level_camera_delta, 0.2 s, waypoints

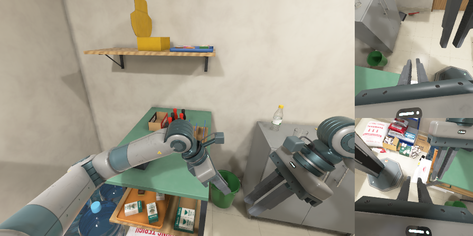R 198 398 283, -53 85 3, 3 -1 100, 22. L 155 446 380, 58 81 6, 10 0 -99, 15. Base. Head 18 26. Camera 1485, 0 45 89, 100 0 0

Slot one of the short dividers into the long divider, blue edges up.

R494542493499485489500 L500500500500500500500
